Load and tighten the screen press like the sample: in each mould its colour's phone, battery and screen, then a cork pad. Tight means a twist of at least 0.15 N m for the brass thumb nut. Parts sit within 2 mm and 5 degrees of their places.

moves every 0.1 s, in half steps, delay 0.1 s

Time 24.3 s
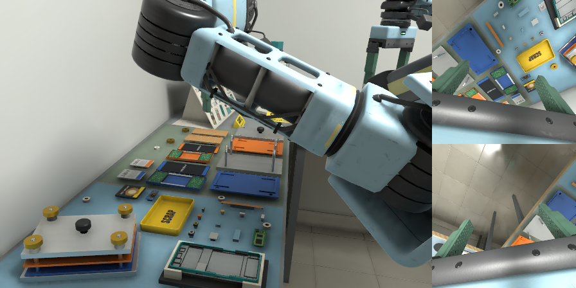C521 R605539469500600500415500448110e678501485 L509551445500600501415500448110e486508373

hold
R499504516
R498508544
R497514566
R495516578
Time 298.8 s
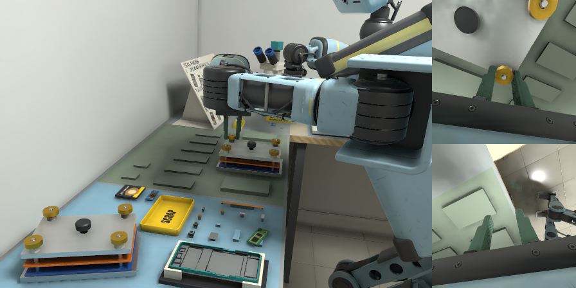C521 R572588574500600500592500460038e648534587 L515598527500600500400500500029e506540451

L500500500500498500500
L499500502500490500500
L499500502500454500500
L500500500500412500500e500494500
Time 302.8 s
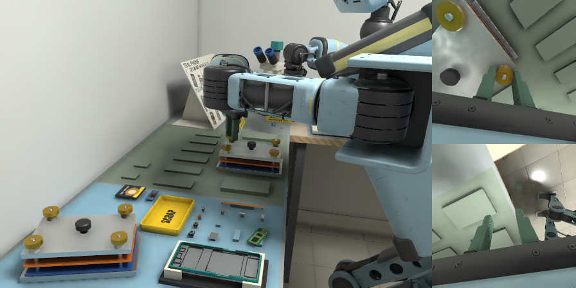C521 R572588574500600500592500460038e648534587 L515598528501600500463500593027e506540451

L501500498502610501500
L501500498502610501500
L501500498500612500500
L501500498501612498500
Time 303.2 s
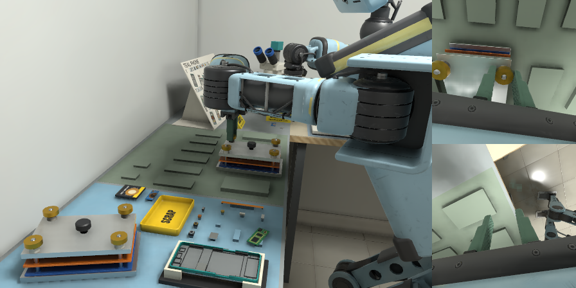C521 R572588574500600500592500460038e648534587 L515598528500600500544500590027e506540451

L501500498501612498500
L501500498501610498500
L501500498501610498500
L501500498501610498500
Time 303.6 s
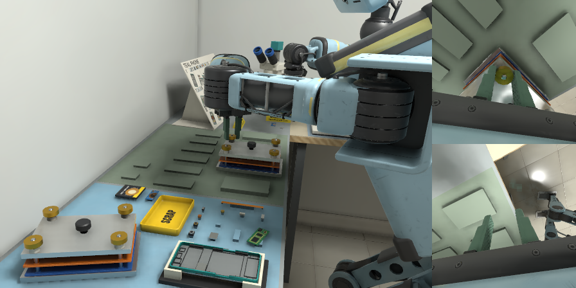C521 R572588574500600500592500460038e648534587 L515598528500600499596500528027e507540452

L501500498501612498500
L501500498501612498500
L501500498501610498500
L501500498501610498500
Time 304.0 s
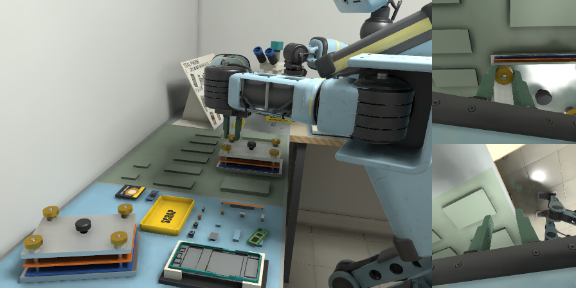C521 R572588574500600500592500460038e648534587 L515598528499600500585500447027e507540452

L501500498501610498500
L501500498501612498500
L501500498501612498500
L500500500501610498500
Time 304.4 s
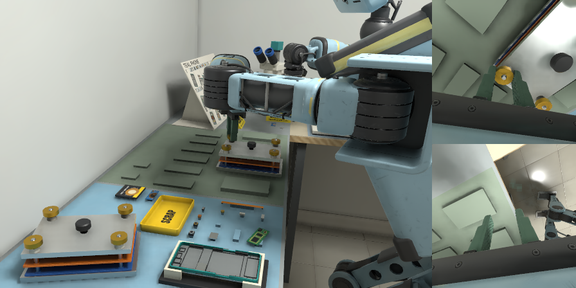C521 R572588574500600500592500460038e648534587 L515598528499600500518500402027e506540451

L500500500500610500500
L500500500500612500500
L501500498501610498500
L501500498501610498500
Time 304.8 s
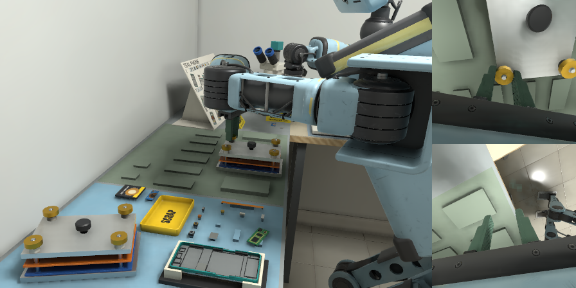C521 R572588574500600500592500460038e648534587 L515598528500600500431500427027e506540451

L500500500501610498500
L500500500503602499500
L500500500503564499500
L501500498500522500500
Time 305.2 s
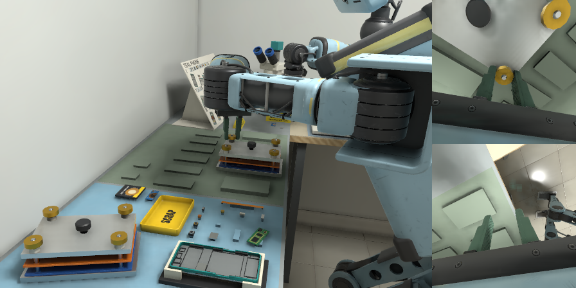C521 R572588574500600500592500460038e648534587 L515598528500600500401500490027e506540451

hold
hold
L500500500500500500511
hold
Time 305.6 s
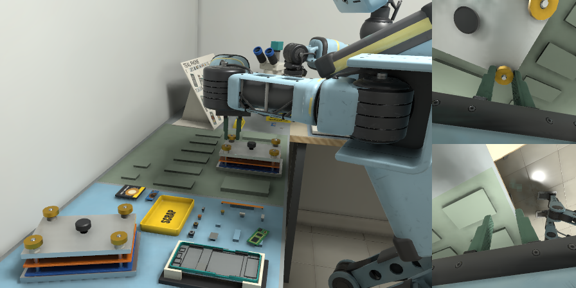C521 R572588574500600500592500460038e648534587 L515598528500600501400500500027e506540451

hold
hold
L500500500500474500500
L500500500500430500500
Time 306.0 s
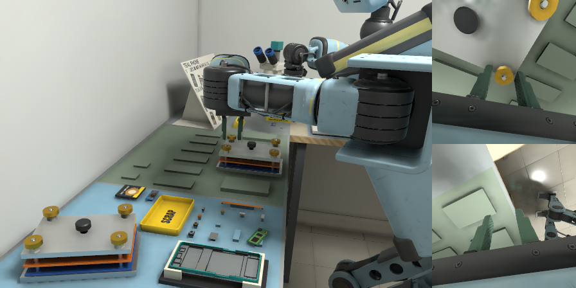C521 R572588574500600500592500460038e648534587 L515598527500600501400500500038e506541451

L500500500500400500500e499494497
L500500500498392499500
L500500500498392499500
L500500500500390500500
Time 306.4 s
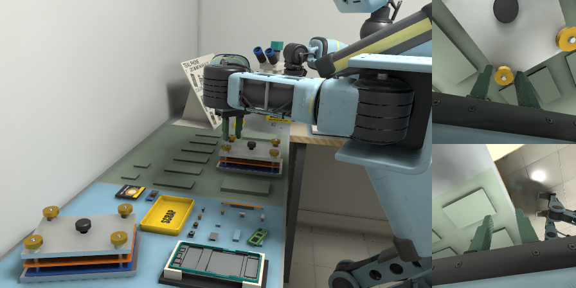C521 R572588574500600500592500460038e648534587 L515598527500600500421500439038e506540451

L500500500500390500500
L500500500500390500500
L500500500500390500500
L500500500500390500500
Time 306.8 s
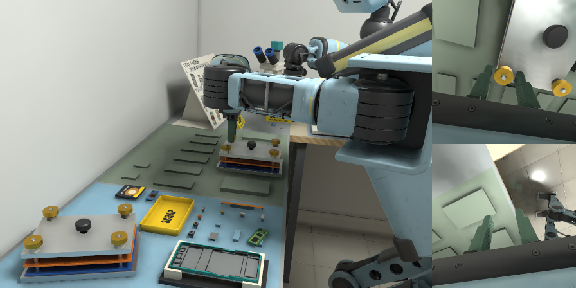C521 R572588574500600500592500460038e648534587 L515598527500600500492500400038e506540451

L500500500498390499500
L500500500498390499500
L500500500499390502500
L500500500499390502500
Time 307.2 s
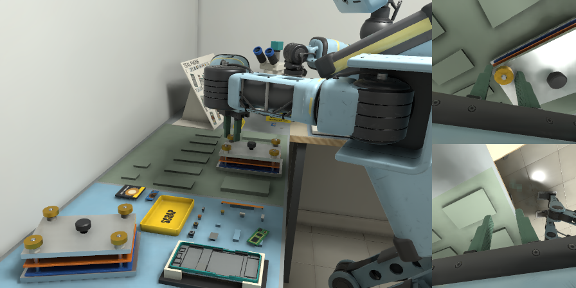C521 R572588574500600500592500460038e648534587 L515598527500600500569500427038e506540451

L500500500500390500500
L500500500500390500500
L501500498498392499500
L501500498498390499500
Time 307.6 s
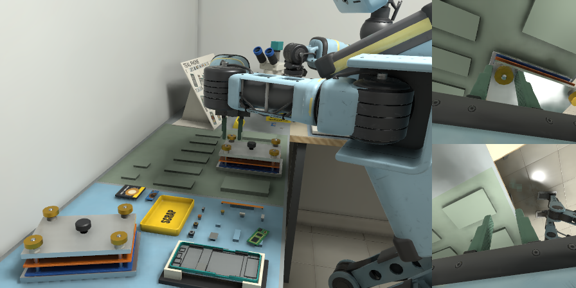C521 R572588574500600500592500460038e648534587 L515598527500600500600500502038e506541451

L500500500500390500500e499494502
L500500500500390500500
L500500500500390500500
L500500500498390499500
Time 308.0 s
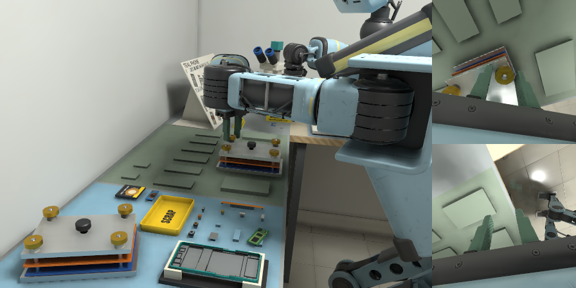C521 R572588574500600500592500460038e648534587 L515598527500600500557500582038e506540451

L500500500497390501500
L502500501499392502500
L500500500500392500500
L498500499500390500500
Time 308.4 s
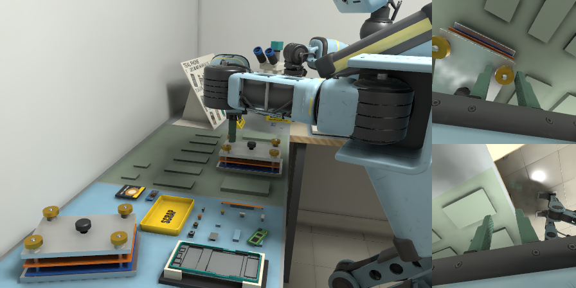C521 R572588574500600500592500460038e648534587 L516598527500600500488500599038e506540451

L500500500498414499500
L500500500500458500500
L500500500500490500500
hold
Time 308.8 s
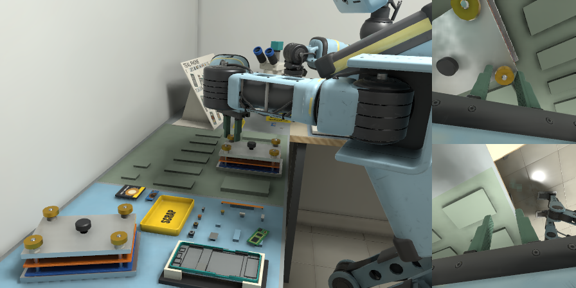C521 R572588574500600500592500460038e648534587 L515598527500600500435500576038e506540451

L500500500500502500478
hold
L500500500500500500500
hold
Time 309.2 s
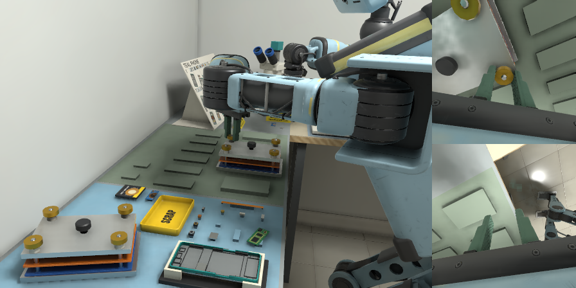C521 R572588574500600500592500460038e648534587 L515598527500600500435500576027e506540451

L500500500500524500500
L500500500500570500500
L500500500500600500500
L501500498500608500500
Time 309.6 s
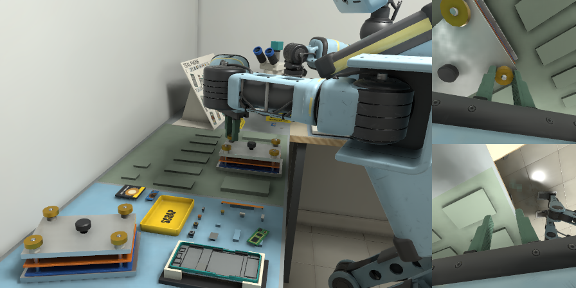C521 R572588574500600500592500460038e648534587 L515598527500600500455500589027e506540451

L501500498500610500500
L501500498500610500500
L501500498501610498500
L501500498501612498500
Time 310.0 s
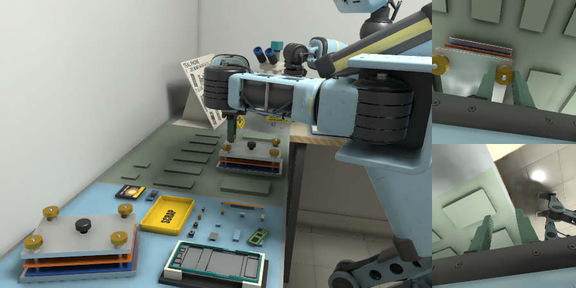C521 R572588574500600500592500460038e648534587 L515598528500600500535500594027e506540452

L501500498501610498500
L501500498503610499500
L501500498503598499500
L501500498501578498500
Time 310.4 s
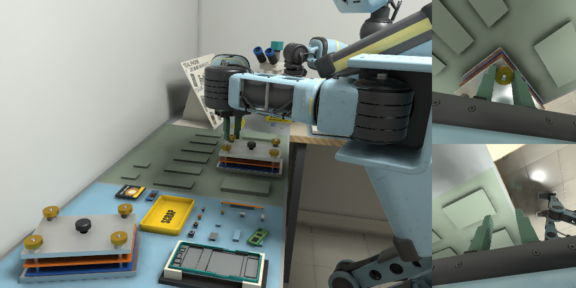C521 R572588574500600500592500460038e648534587 L515598528500600499593500537027e507540452

L501500498500564500500
L501500498500560500500
L501500498501560498500
L501500498501558498500
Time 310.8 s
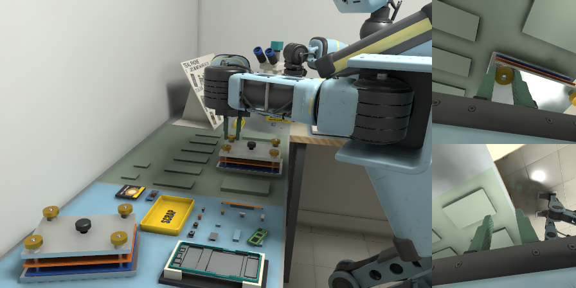C521 R572588574500600500592500460038e648534587 L515598528499600500599501485027e507540452

L501500498500558500500
L501500498500558500500
L501500498500560500500
L501500498500560500500
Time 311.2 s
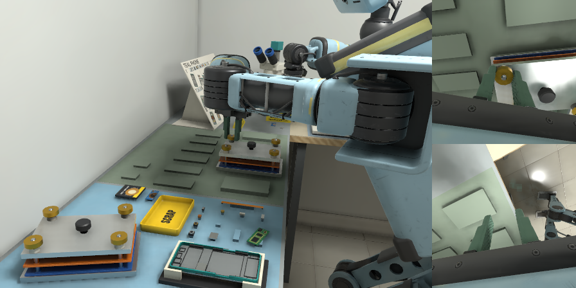C521 R572588574500600500592500460038e648534587 L515598528499600500583500444027e506540451

L501500498500558500500
L501500498500558500500
L501500498500560500500
L501500498500560500500
